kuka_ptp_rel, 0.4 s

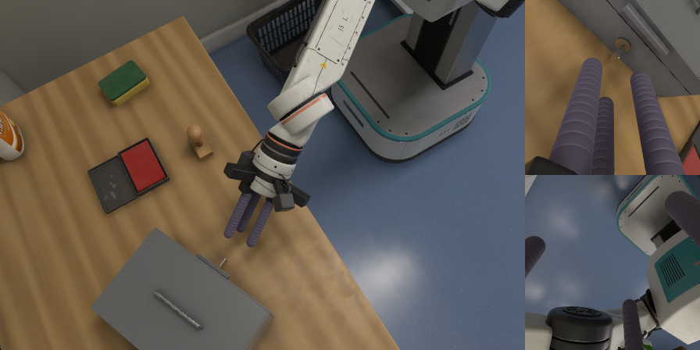R joints 150 16 81 74 87 144 -172, 434 3 241, 0 1 -100, 0 -100 -1, 116. L joints 131 -16 -50 69 70 -38 47, 866 459 68, 72 34 -60, 69 -27 68, 32. Torso joints 450. Camera 874 705 814, -11 -39 -91, -87 49 -10

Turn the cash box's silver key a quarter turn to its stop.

R: PTP_REL {A1 0.01, A2 0.02, A3 -0.02, A4 -0.01, A5 -0.01, A6 0.02, A7 -0.05}
L: PTP_REL {A1 -1.52, A2 -0.13, A3 -0.86, A4 -0.40, A5 2.49, A6 1.65, A7 -0.37}
